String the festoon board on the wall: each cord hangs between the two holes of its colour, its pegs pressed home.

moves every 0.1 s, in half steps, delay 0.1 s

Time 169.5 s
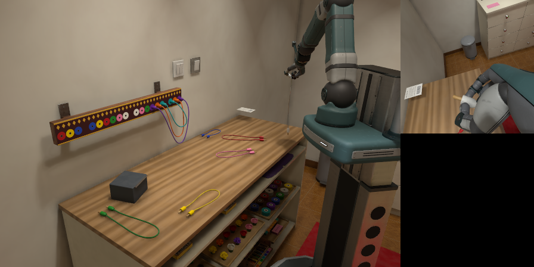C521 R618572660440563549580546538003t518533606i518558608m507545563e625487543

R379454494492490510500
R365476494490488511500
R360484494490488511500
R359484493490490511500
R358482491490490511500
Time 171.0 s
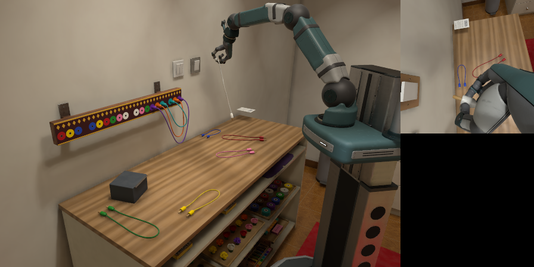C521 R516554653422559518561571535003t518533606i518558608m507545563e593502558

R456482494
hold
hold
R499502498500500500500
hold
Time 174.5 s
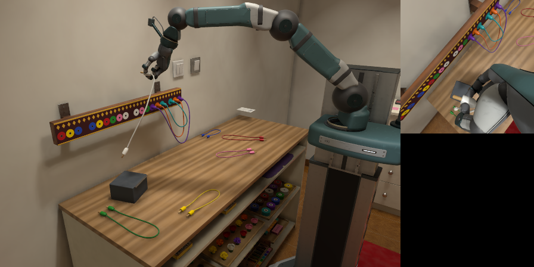C521 R448550522431559457520572567003t518533606i518558608m507545563e569508510

B544500501
B553500501
B559500501
B563500501
B564500500
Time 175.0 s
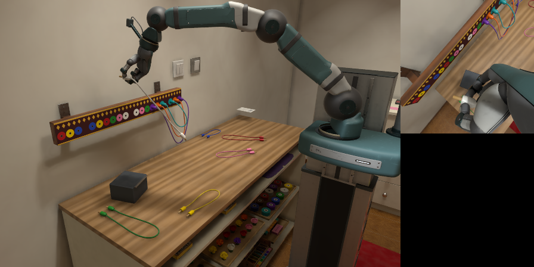C521 R432550501432559457520572567003t517533606i518558608m507545563e554508492

B562500500
B557500501
B549500501
B539500500
B527500500
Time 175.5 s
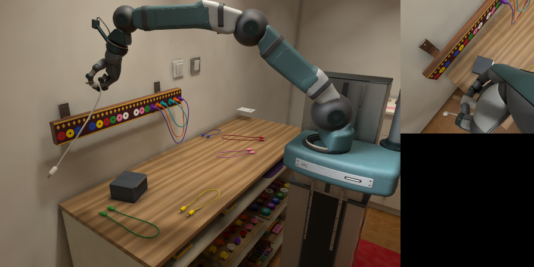C521 R412551476432559457520571567003t517533606i518558608m507545563e535508467

B514500500
B504500494
B499500480
R502502502 B499500461
R500502502 B500500446
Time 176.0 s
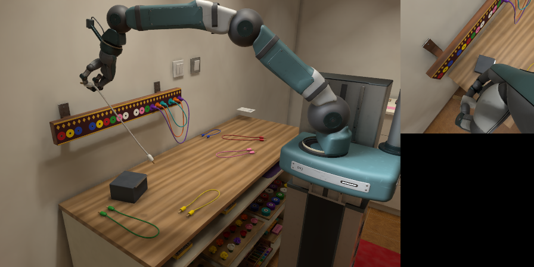C521 R410550480430559460522571566003t517533606i518558608m507545563e530508462

R500504502 B500500440
B500500442
B500500451
R500500498 B500500466
hold
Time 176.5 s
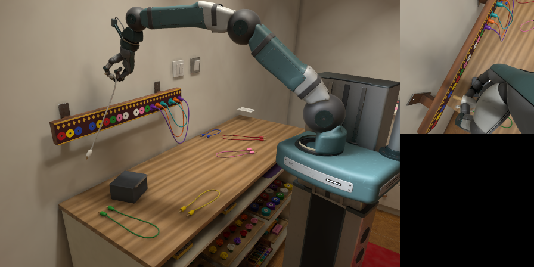C521 R417551518424559474535571561003t517533606i518558608m507545563e531508477

R500502496
hold
hold
hold
hold
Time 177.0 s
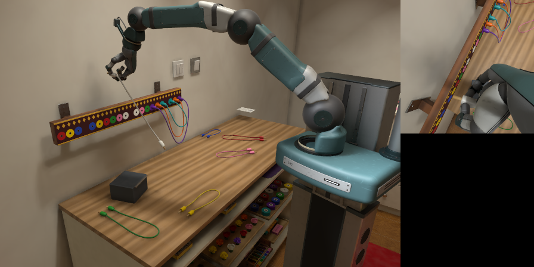C521 R418551519423559475535571560003t517533606i518558608m507545563e531508478

hold
hold
R502526498500498496500
R504554498500496492500
R504582500498494488500
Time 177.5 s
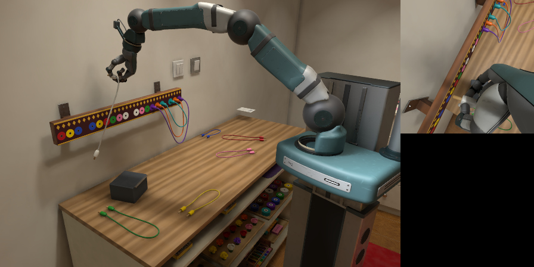C521 R418554519425560474536571560003t517533606i518558608m507545563e531508478

R506598506498494488500
R511604532498500490500
R516594563500506494500
R521574591500512498500
R526556607500516500500
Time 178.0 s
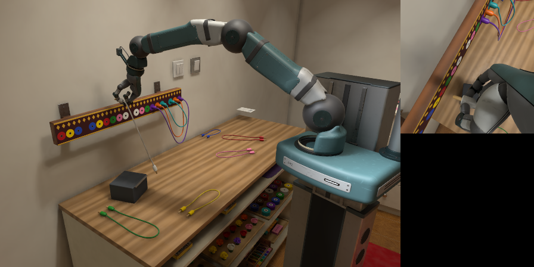C521 R421579528430566473542569559003t517533606i518558608m507545563e527514483

R528558603500516500500
R535568589500516500500
R560560556500514502500
R581544527502510502500
R559534528500508500500
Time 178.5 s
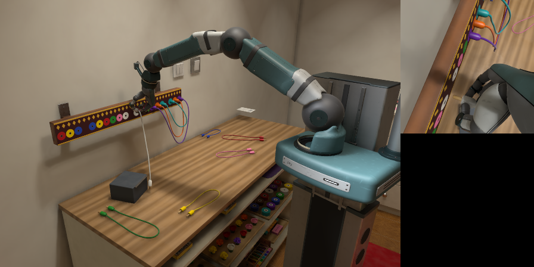C521 R432594550427566483549569553003t517533606i518558608m507545563e528520493

R516536541500506498500
R482534545500504498500
R473520533
R487506514
hold
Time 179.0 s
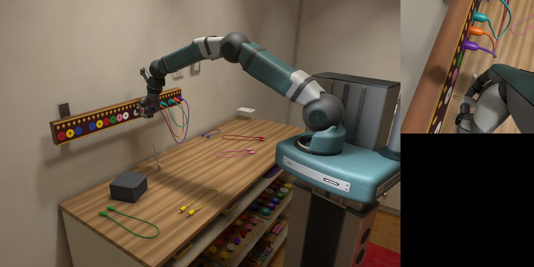C521 R433601558426566486552569551003t517533606i518558608m507545563e528524498

hold
R498502500
hold
hold
hold
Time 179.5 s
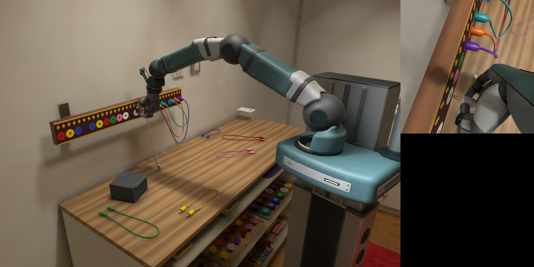C521 R433600558426566486552569551003t517533606i518558608m507545563e528525498

R498502500498502500500
R498502502498504498500
R496502502
R494502504
R494502504500500500500
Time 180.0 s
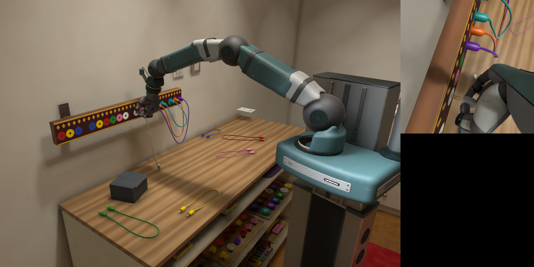C521 R432601559426566486553569550003t517533606i518558608m507545563e527526498

R494502504
hold
R498502502
R500500502
hold
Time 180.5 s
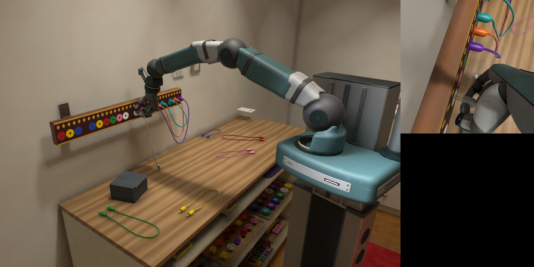C521 R431601560426566486553569550003t517533606i518558608m507545563e526528499

hold
hold
Rt502516491i504483488
Rt504524485i506476481
R500500500t504524484
